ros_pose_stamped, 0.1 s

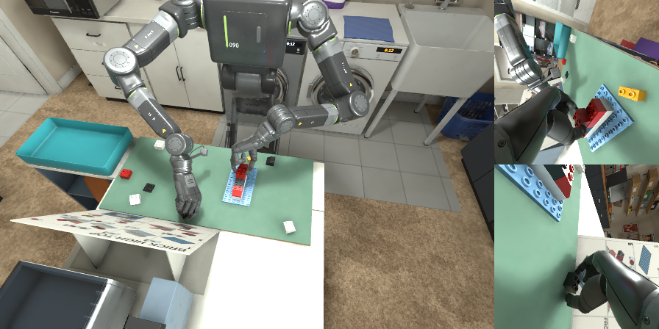R 625 -108 31, 48 -35 -81, 59 81 0, 27, tips 15 18 124, 15 76 126, 6 43 74, -10 40 67, -21 39 60. L 467 56 79, 59 -3 -81, 3 100 -2, 16, tips 15 -26 124, 15 -67 125, 6 -45 62, -10 -43 56, -22 -41 51. Base. Camera 930 170 781, -57 -11 -81, -18 98 -1
right_pose: {position: {x: 0.6254, y: -0.1079, z: 0.0306}, orientation: {x: 0.293, y: 0.904, z: -0.098, w: 0.295}}
right_gripper: {position: 0.0269}
right_thumb: {thumb_x: 0.0153, thumb_y: 0.0178, thumb_z: 0.1241}
right_index: {index_x: 0.0153, index_y: 0.0760, index_z: 0.1256}
right_middle: {middle_x: 0.0061, middle_y: 0.0435, middle_z: 0.0745}
right_ring: {ring_x: -0.0099, ring_y: 0.0403, ring_z: 0.0666}
right_little: {little_x: -0.0215, little_y: 0.0394, little_z: 0.0599}
left_pose: {position: {x: 0.4671, y: 0.0560, z: 0.0786}, orientation: {x: 0.009, y: 0.951, z: -0.014, w: 0.308}}
left_gripper: {position: 0.0155}
left_thumb: {thumb_x: 0.0148, thumb_y: -0.0256, thumb_z: 0.1244}
left_index: {index_x: 0.0154, index_y: -0.0668, index_z: 0.1251}
left_middle: {middle_x: 0.0064, middle_y: -0.0454, middle_z: 0.0624}
left_ring: {ring_x: -0.0098, ring_y: -0.0430, ring_z: 0.0555}
left_little: {little_x: -0.0217, little_y: -0.0414, little_z: 0.0506}
base: {forward: 0.0000, left: 0.0000, turn_left: 0.000}

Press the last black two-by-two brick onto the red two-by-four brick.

right_pose: {position: {x: 0.6252, y: -0.1078, z: 0.0307}, orientation: {x: 0.293, y: 0.904, z: -0.098, w: 0.295}}
right_gripper: {position: 0.0270}
right_thumb: {thumb_x: 0.0154, thumb_y: 0.0176, thumb_z: 0.1241}
right_index: {index_x: 0.0155, index_y: 0.0761, index_z: 0.1251}
right_middle: {middle_x: 0.0061, middle_y: 0.0435, middle_z: 0.0746}
right_little: {little_x: -0.0213, little_y: 0.0394, little_z: 0.0600}
left_pose: {position: {x: 0.4671, y: 0.0562, z: 0.0755}, orientation: {x: 0.013, y: 0.951, z: -0.015, w: 0.307}}
left_gripper: {position: 0.0001}
left_thumb: {thumb_x: 0.0178, thumb_y: -0.0476, thumb_z: 0.1173}
left_index: {index_x: 0.0184, index_y: -0.0448, index_z: 0.1171}
left_middle: {middle_x: 0.0065, middle_y: -0.0454, middle_z: 0.0624}
left_ring: {ring_x: -0.0099, ring_y: -0.0432, ring_z: 0.0552}
left_little: {little_x: -0.0213, little_y: -0.0414, little_z: 0.0507}
